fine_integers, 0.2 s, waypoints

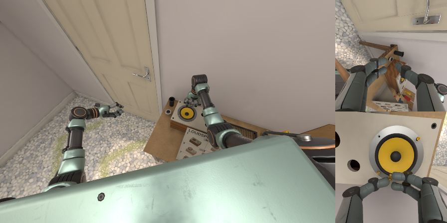R 532 -283 980, -5 3 -100, 46 89 0, 2, tips 0 -12 130, 12 9 131, -12 7 130. L 577 208 1031, 41 -68 -61, 32 -52 79, 17, tips 0 17 145, 12 -16 147, -12 -17 147. Base. Camera 121 -14 1670, 50 -11 -86, -21 -98 0
53227,-28303,97997,-7318,-29960,-252,236,0,-1158,12954,1152,893,13058,-1151,683,13012,57670,20847,103110,21605,6085,2906,1674,0,1734,14502,1152,-1648,14683,-1151,-1652,14683,0,0,0

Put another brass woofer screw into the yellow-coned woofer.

56242,-25193,97086,-4399,-30952,-43,137,0,-1149,12905,1151,816,13027,-1152,673,13018,57656,20865,103110,21605,6081,2904,1628,0,1751,14504,1151,-1637,14688,-1152,-1641,14688,-15,3,0
